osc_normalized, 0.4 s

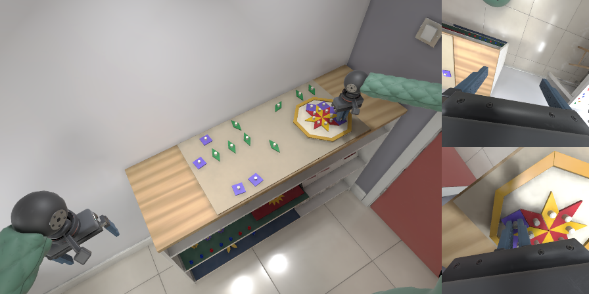R 674 -642 39, 0 0 -100, 37 93 0, 11. L 626 395 324, 0 0 -100, 0 100 0, 110. Base. Camera 264 186 990, 51 -26 -82, -55 -83 -8

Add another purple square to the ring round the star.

[0.002, 0.003, 0.000, 0.000, 0.000, 0.000, 0.58, 0.000, 0.000, 0.000, 0.000, 0.000, 0.000, -1.00, 0.000, 0.000, 0.000]
